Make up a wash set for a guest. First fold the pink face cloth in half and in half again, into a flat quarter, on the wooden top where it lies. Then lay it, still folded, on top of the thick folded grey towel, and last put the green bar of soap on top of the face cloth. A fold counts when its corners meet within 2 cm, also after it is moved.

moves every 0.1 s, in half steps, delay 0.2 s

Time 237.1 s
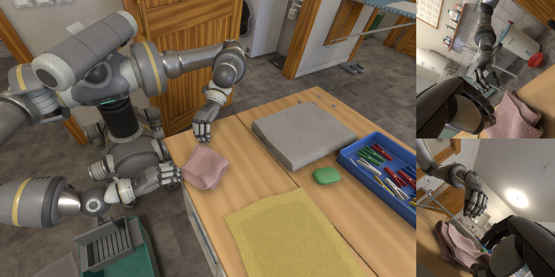C548 R478630322568564535557423530032t513517604i517561605m503561605r489562602l477564592e366592296 L496620351504591459566528570001t512468604i517454606m504454605r489453602l477451592e524600459

R570500499498476503500
R563500511498482503500
R547502524
R531500535
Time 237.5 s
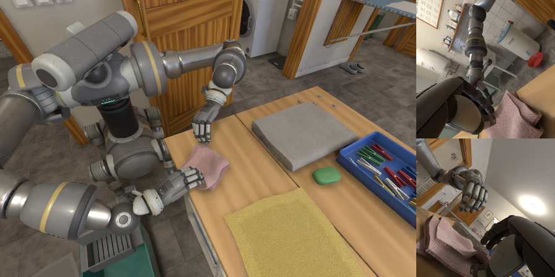C548 R492630321558566547552425541032t513517604i517561605m503561605r489562602l477564592e388590301 L496620351504591459566528570001t512468604i517454606m504454605r489453602l477451592e524600458

R508498535500506500500
R487498530500512500500
R472500526500518500500
R466502527500522500500
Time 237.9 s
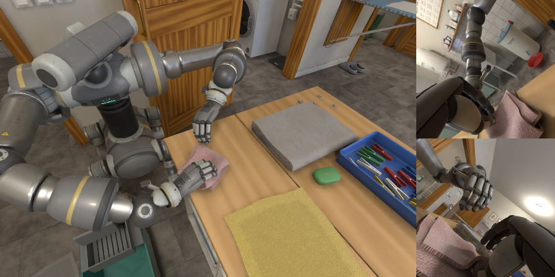C548 R497630328558567547553426541032t513517604i517561605m503561605r489562602l477564592e388590301 L496620351504591459566528570001t512468604i517454606m504454605r489453602l477451592e524600459

R466500527500522500500
R467498525500522500500
R470498522500520500500
R475500519500518500500
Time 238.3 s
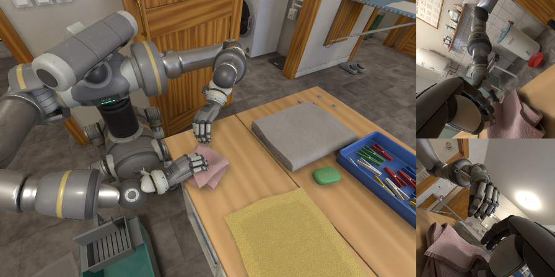C548 R490630334565567537558426533032t513517604i517561605m503561605r489562602l477564592e375597297 L496620351504591459566528570001t512468604i517454606m504454605r489453602l477451592e524600459

R486500512
R495500503500504500500
hold
hold
